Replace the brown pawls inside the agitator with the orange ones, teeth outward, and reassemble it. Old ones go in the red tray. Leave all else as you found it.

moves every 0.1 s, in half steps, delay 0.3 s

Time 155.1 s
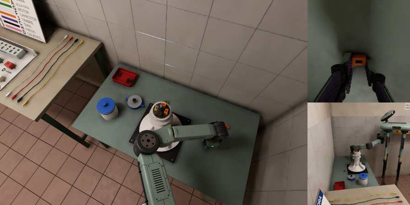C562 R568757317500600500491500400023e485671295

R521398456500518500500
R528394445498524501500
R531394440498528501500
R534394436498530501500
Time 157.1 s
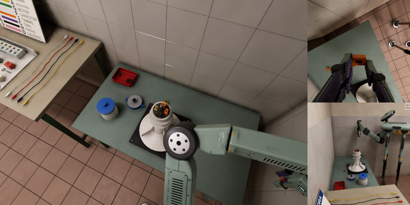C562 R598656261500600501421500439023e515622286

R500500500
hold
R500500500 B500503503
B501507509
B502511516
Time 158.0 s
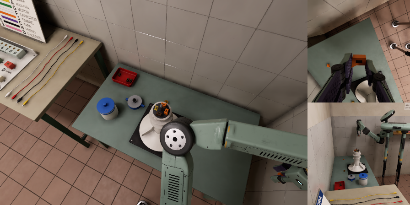C562 R594655267500600501423500437023e512620289

B504532544
B504535548
B504537552
B505540557
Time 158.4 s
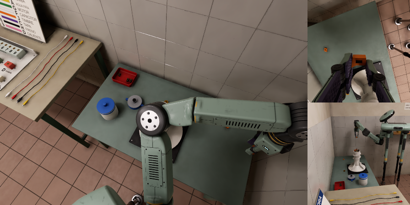C562 R577655291500600500430500428023e495621303

B505541558
B505544560
B504544561
B504544561
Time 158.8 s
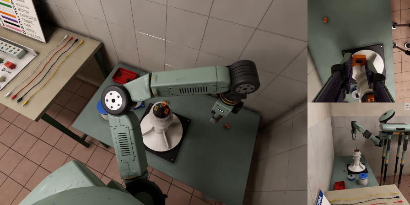C562 R549655322500600500443500418023e467621320

B505543560
B505541558
R502500499501500502500 B505541557
B504538553
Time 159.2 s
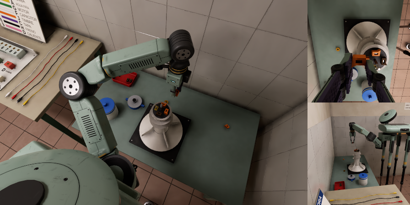C562 R510655351500600499459500409023e430621334

B504536550
B504533547
B504529541
B503525535
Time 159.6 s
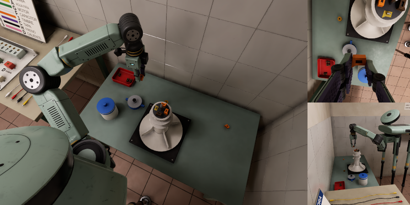C562 R471655371500600500475500403023e395621340

B503521529
B503517524
B502513518
B501508511
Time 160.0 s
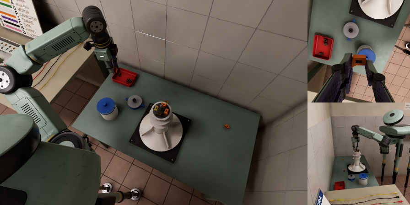C562 R442655381500600500486500401023e368621341

hold
hold
hold
hold
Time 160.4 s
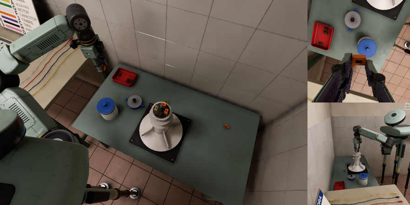C562 R430655384500600500491500400023e356621341

hold
R526504485500502500500
R556510464500506500500
R583516448500512500500e537488523
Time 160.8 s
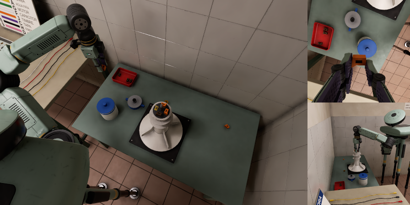C562 R430655384500600500491500400023e356621341

R598518438500516500500e551510550
R605518433500518500500e563512556
R606520432499518498500e572498545
R608520431499520498500e580498542
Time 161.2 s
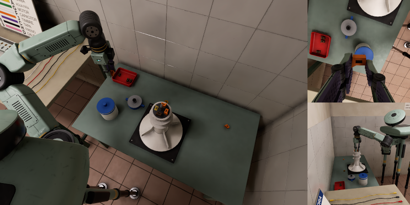C562 R444657376499600500485500401023e361618344

R608522431499520498500e593512550
R609526433499520498500e598510544
R604530436499518498500e597504533
R590534443501514497500e591524534
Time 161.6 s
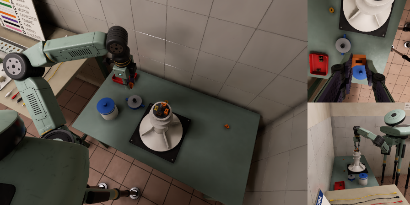C562 R467661361499600500471500404023e377619354

R572540456501512497500e575534531
R544544472
R518538488499502498500
R505524497
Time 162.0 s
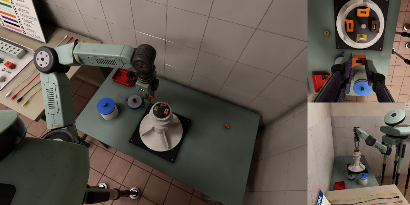C562 R488668347499600501459500409023e399622363

hold
hold
hold
hold
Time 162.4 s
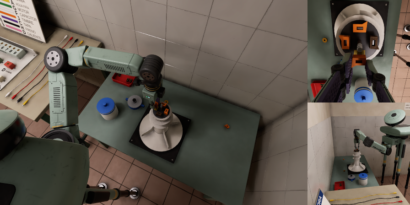C562 R492675345500600500457500410023e405625365

hold
hold
R503500501
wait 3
R499502498e498492497
R498506497e495488493
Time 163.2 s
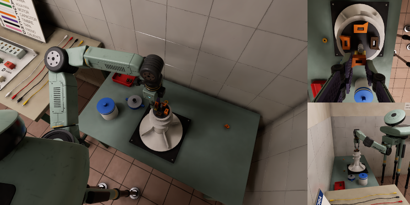C562 R493675345500600500457500410023e405625365

R498510497500498500500e495488493
R499510498e497492495
R502508499e499498498
R500510500
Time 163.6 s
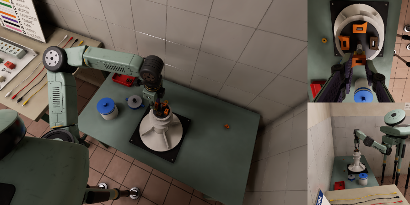C562 R492676344500600500457500410023e405624365

R500510500
R500510500
R500510500
R500508500e499496498
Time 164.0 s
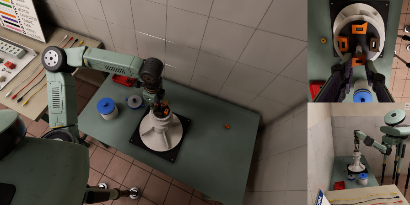C562 R492678344500600500458500409023e404623364

R500508500e498494497
hold
hold
R500500500
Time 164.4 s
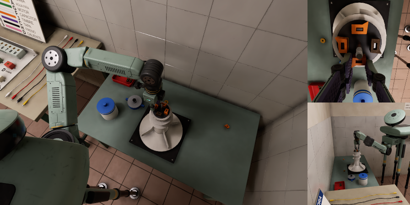C562 R492680344500600500458500409023e404624364

hold
R500500500500500500510
hold
hold
hold
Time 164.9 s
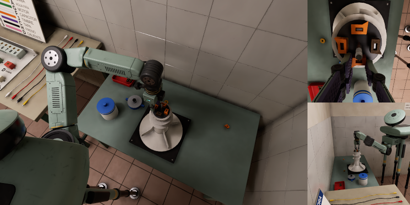C562 R492681344500600500458500409023e404623364

hold
hold
R499476498500512500500e505520511
R499454498500526500500e510526515
R495456496500558500503e510528515
